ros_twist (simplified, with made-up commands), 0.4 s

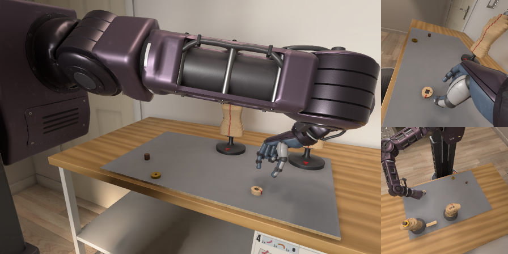R 369 -390 69, -30 23 -93, 61 79 0, 23, tips 13 15 104, 13 65 105, 6 37 62, -8 34 55, -18 33 50. Base. Camera -207 -421 360, 87 37 -31, 39 -92 -1

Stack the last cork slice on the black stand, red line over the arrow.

twist: {linear: {x: -0.042, y: 0.032, z: -0.099}, angular: {x: 0.00, y: 0.00, z: 0.00}}
gripper: {position: 0.016}
thumb: {thumb_x: 0.000, thumb_y: 0.012, thumb_z: 0.000}
index: {index_x: 0.001, index_y: -0.012, index_z: 0.000}
middle: {middle_x: 0.000, middle_y: 0.000, middle_z: 0.000}
ring: {ring_x: 0.000, ring_y: 0.000, ring_z: 0.000}
little: {little_x: 0.000, little_y: 0.000, little_z: 0.000}
cmd_vel: {linear: {x: 0.000, y: 0.000}, angular: {z: 0.000}}
